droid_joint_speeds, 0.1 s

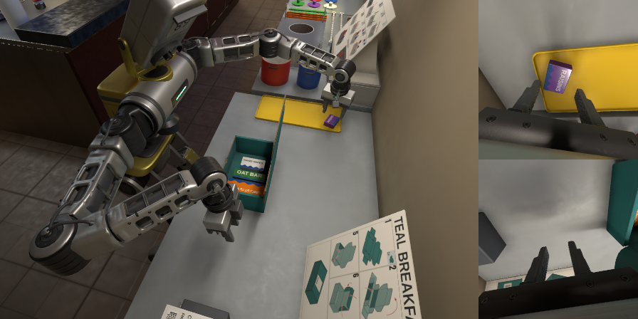R joints 97 82 -85 126 90 -91 43, 370 -327 125, 21 0 -98, -2 100 0, 36. L joints 96 29 -104 51 89 -85 93, 607 310 59, 6 19 -98, -95 32 0, 61. Torso joints 315. Base. Camera 476 -637 753, -18 64 -74, 96 27 0

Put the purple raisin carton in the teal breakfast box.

[0.00, 0.00, 0.00, -0.01, 0.00, 0.00, -0.01, 0.68, 0.00, -0.02, -0.01, -0.03, -0.02, -0.02, 0.04, 0.45, 0.000, 0.000, 0.000, 0.00]
